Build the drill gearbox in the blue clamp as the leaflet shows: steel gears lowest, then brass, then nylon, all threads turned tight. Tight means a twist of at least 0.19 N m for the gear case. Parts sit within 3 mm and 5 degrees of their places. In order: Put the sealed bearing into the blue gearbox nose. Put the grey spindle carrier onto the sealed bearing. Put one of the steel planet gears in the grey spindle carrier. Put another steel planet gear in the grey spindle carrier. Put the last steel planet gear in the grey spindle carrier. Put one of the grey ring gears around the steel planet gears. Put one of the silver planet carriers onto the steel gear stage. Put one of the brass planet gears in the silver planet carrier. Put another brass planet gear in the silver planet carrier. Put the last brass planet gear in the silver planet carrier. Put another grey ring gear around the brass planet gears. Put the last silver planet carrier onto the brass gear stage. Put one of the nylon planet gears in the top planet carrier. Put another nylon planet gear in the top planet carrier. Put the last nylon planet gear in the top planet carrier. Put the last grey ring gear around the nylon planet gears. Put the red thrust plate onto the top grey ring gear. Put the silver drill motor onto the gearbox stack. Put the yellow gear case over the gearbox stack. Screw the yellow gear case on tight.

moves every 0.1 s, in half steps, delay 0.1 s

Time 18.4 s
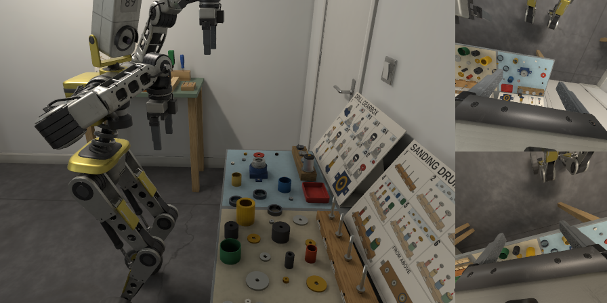C525 R448597477500600500511500599110e402567428 L481542535501600500512500599110e437517583

B545502535
R501500502 B537501529
B520500516
L494498497
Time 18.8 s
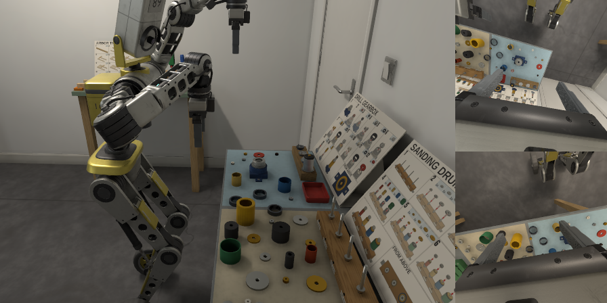C525 R476598484500600500501500600110e432567430 L503543544500600500501500600110e451516587

B499500500
B500500501
B503500502
B505500503
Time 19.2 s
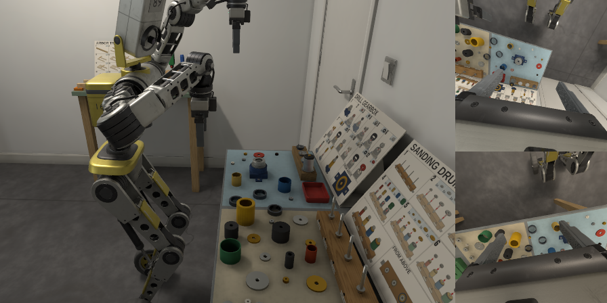C525 R475597484500600500501500600110e435567430 L502542544500600500501500600110e452516588

R499500498 B505500504
B506500505
B507500505
B507500506
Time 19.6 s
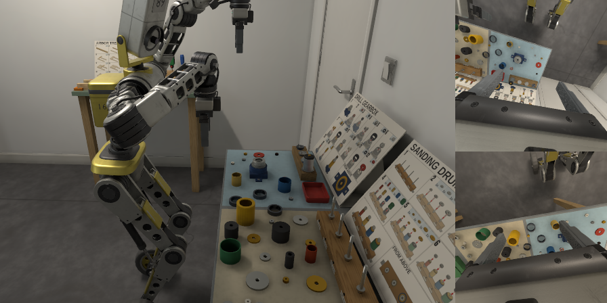C525 R479598484500600500499500600110e438567430 L505543546500600500500500600110e454517588

B508500506
B508500507
B509500507
B509501508
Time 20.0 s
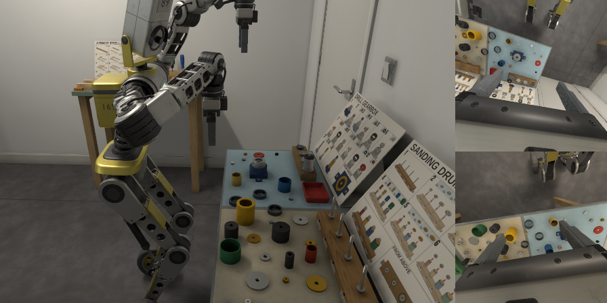C525 R484598486500600500497500600110e443567431 L509543547500600500498500600110e457517589

B510501508
B511500508
B511500508
B511500509
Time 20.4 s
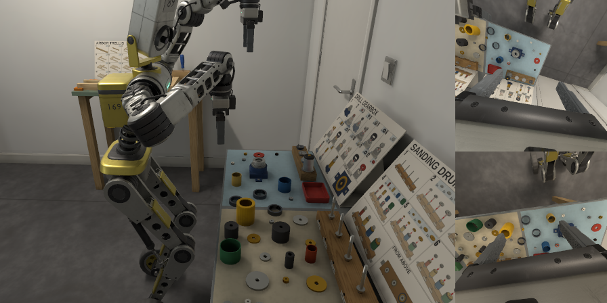C525 R490598488500600500495500600110e451567432 L513543550500600500495500600110e460517591

B511500509
B511500509
B510500509
B510500509
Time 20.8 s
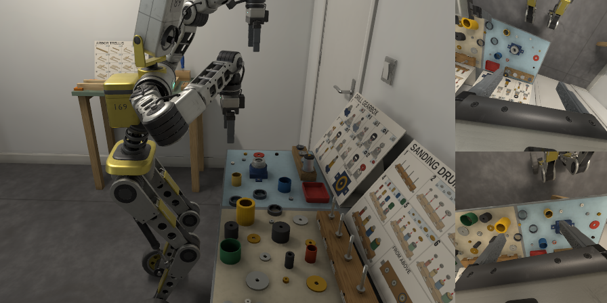C525 R497598490500600500492500600110e459567433 L518543553500600500493500600110e464516592

B510500508
B511500508
B510500508
B509500508
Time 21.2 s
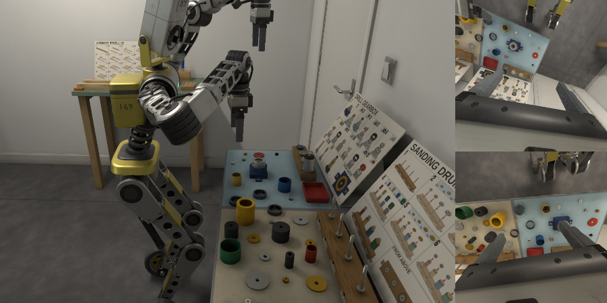C525 R503598493500600500490500599110e466567435 L523543556500600500490500600110e468517594

B509500507
B508500507
L502500499 B508500506
B507500505
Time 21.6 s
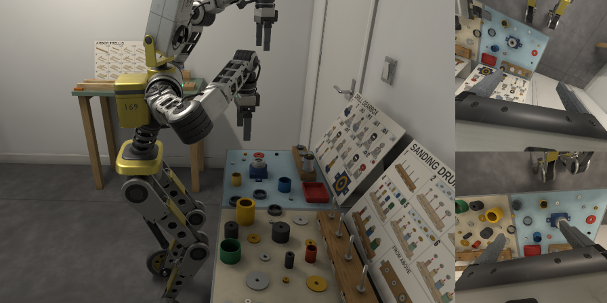C525 R507598495500600500488500599110e473567436 L526543558500600500488500599110e471516595

B506500505
B505500505
B504500504
B503500502
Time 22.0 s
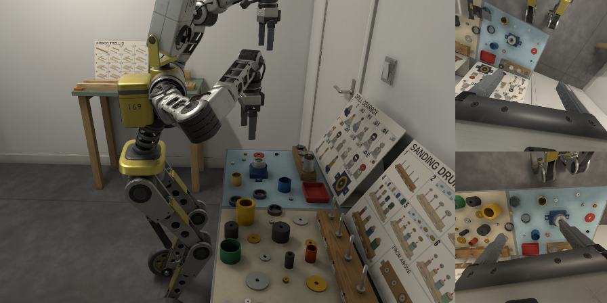C525 R511598496500600500486500599110e477567437 L529543560500600500486500599110e473517596

B502500502
B502500501
hold
hold
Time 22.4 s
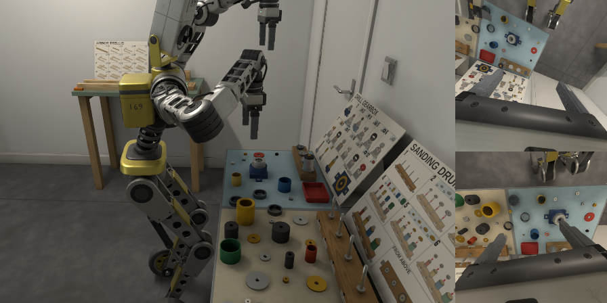C525 R512598497500600500486500599110e479567438 L530543561500600500486500599110e474517596

hold
hold
hold
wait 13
R517520509500492500460
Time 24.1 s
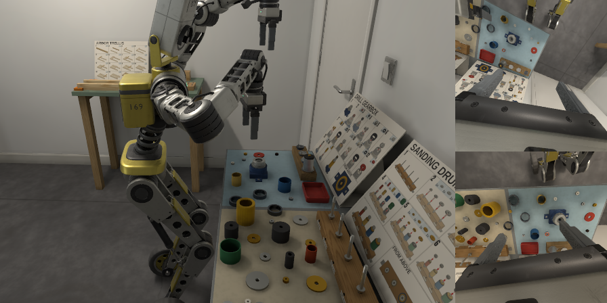C525 R512598497500600500486500599110e479567438 L530543561500600500486500599110e474517596

R536544519500486500460
R552562526500480500460
R558568529500476500468
R561570530500476500500
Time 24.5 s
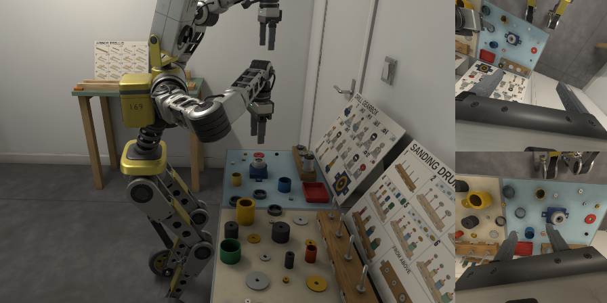C525 R520608501499600500474500597044e484568440 L530543561500600500486500599110e474517596

R562572532502476499500
R562572532501476497500
R562572532501474497500
R562572532501474497500e543514535
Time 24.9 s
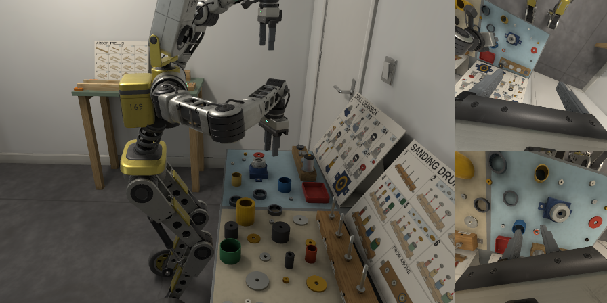C525 R534623508500600500457500591038e494572446 L530543561500600500486500599110e474517596

R558570529500476500500
R551558524500480500500
R539544519501486497500
R526528513501490497500
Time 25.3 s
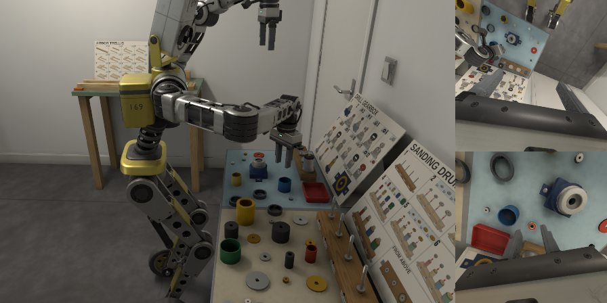C525 R545637513499600500443500582038e503576454 L530543561500600500486500599110e474517596

R516516507
R509510504500496500500
R506506503
hold
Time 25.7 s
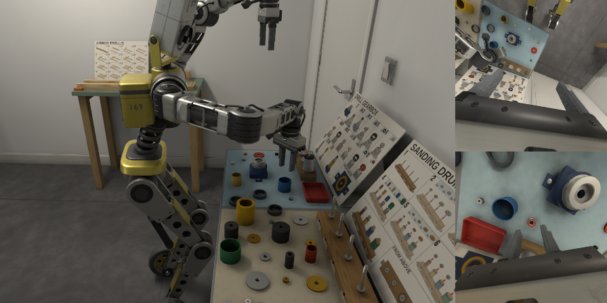C525 R548640515500600500440500580038e506577457 L530543561500600500486500599110e474517596

hold
hold
R497520499
R496540500
R496544500
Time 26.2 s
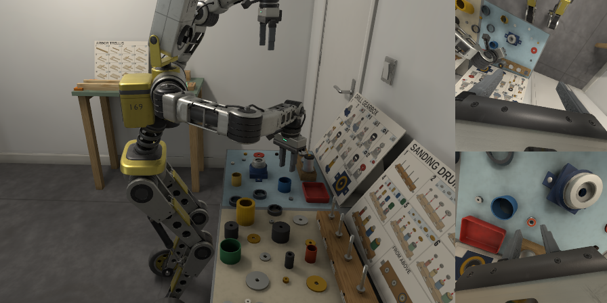C525 R548641515500600500440500580038e506578457 L530543561500600500486500599110e474517596

R498536501
R500530500
R500522500
hold
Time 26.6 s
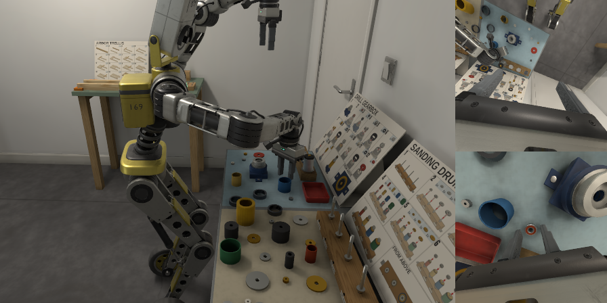C525 R548649515500600500440500580038e506582458 L530543561500600500486500599110e474517596

R500502500
hold
hold
R500500500500500500462
hold
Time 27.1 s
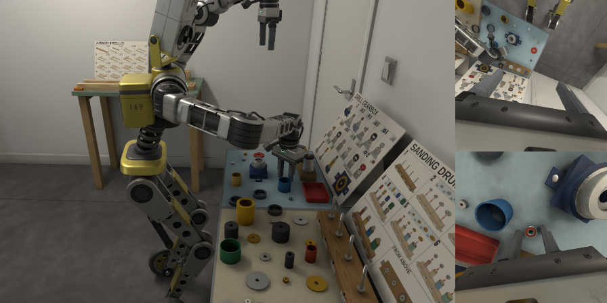C525 R548651515500600500440500580038e506582458 L530543561500600500486500599110e474517596

hold
hold
R500492500
R500478500
R500454500
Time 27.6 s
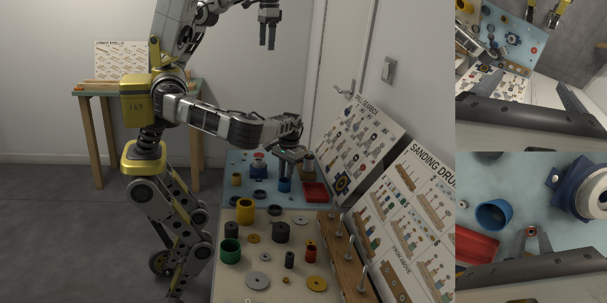C525 R548651515500600500440500580024e506582458 L530543561500600500486500599110e474517596

R497432502e495470491
R483422507500498500500e498466492
R463428516500496500500e494470494
R442450528500494500500e494478494
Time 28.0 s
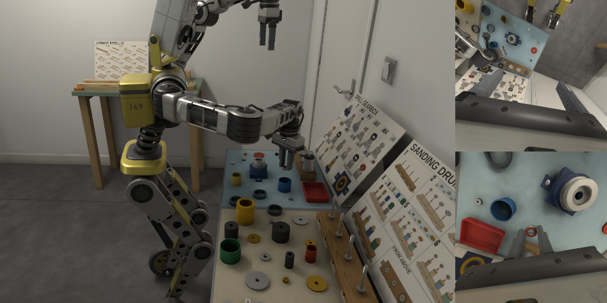C525 R546638516500600500439500579024e505577457 L530543561500600500486500599110e474517596

R426478535500492500500
R425498534500490500500
R438504528501492502500
R455504521
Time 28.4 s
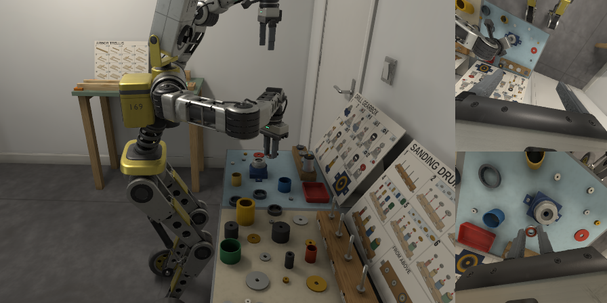C525 R534631522501600500436501576024e504574456 L530543561500600500486500599110e474517596

R471504514501498502500
R483502507500498500500
R490500503500498500500
R495500503
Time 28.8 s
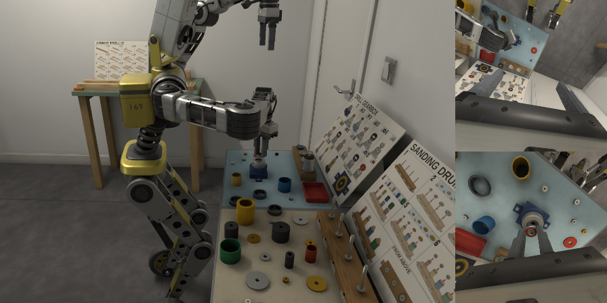C525 R525632526500600500433500574024e505575456 L530543561500600500486500599110e474517596

hold
hold
hold
R499514498
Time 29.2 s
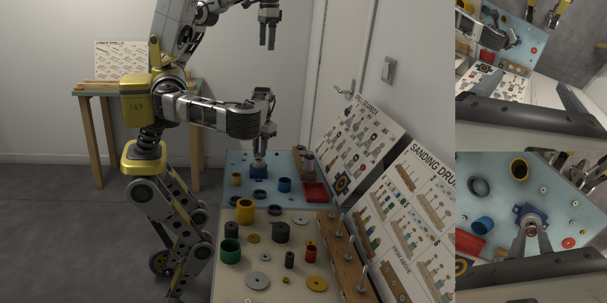C525 R524632526500600500433500574024e505575456 L530543561500600500486500599110e474517596

R499526498
R500526500
R500516500
R500508500
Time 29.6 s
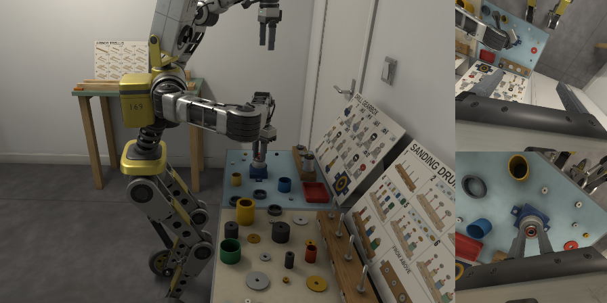C525 R524637526500600500433500574024e505576456 L530543561500600500486500599110e474517596

hold
hold
hold
R500500500500500500521
hold
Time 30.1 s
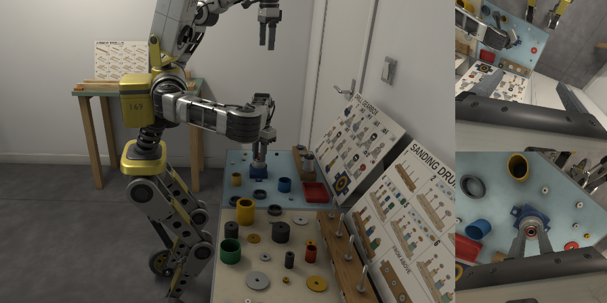C525 R524637526500600500433500574024e505577456 L530543561500600500486500599110e474517596

hold
hold
R500492500
R500480500
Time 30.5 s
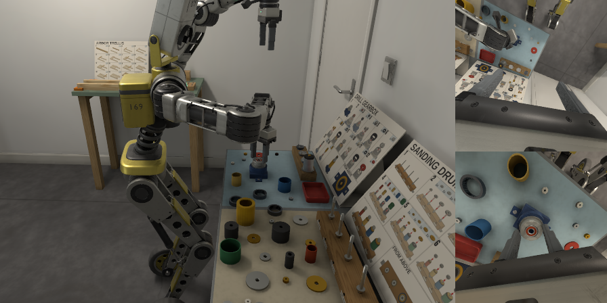C525 R524637526500600500433500574045e505577456 L530543561500600500486500599110e474517596

R510474510500496500500
R531478526500492500500
R548486540500484500500e534486547
R552492546500472500500 Le500500500
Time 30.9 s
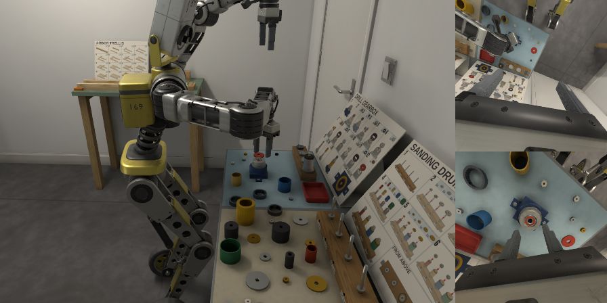C525 R527633528500600500431500572045e507575459 L530542561500600500486500599110e474517596

R558496550500466500500
R568500558500464500500
R574502566500464500500
R578500568499462498500
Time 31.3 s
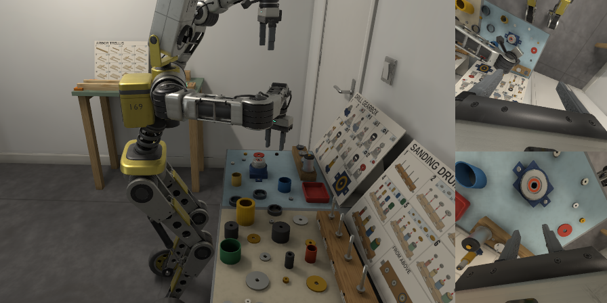C525 R542632541499600500414499551045e515574472 L530543561500600500486500599110e474517596

R577500567501462497500
R577500567502464499500
R572502562502464499500
R564504556501462497500
